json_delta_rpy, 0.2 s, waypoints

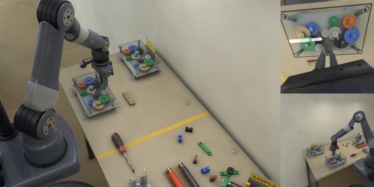R 397 266 910, 0 -1 -100, -23 97 0, 16. Base. Camera 78 -800 1907, 31 65 -70, 90 -44 -1

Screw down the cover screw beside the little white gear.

{"arm": {"position": {"x": -0.5, "y": 0.1, "z": 0.0}, "rotation": {"roll": -0.1, "pitch": 0.0, "yaw": 10.3}}, "base": {"forward": 0.0, "left": 0.2, "turn_left": 0.0}}
